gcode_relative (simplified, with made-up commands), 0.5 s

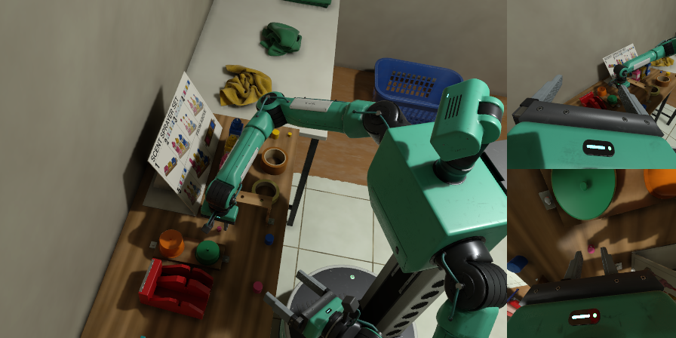R 543 -261 39, -4 -8 -100, 88 -47 0, 35. L 497 153 444, 52 -85 -13, -82 -44 -38, 110. Camera 766 530 1426, -23 -57 -79, -96 25 9

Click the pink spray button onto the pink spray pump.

T1 G91 G1 X-1.1 Y-1.5 Z-20.2 A0.0 B0.0 C0.0 S35.5
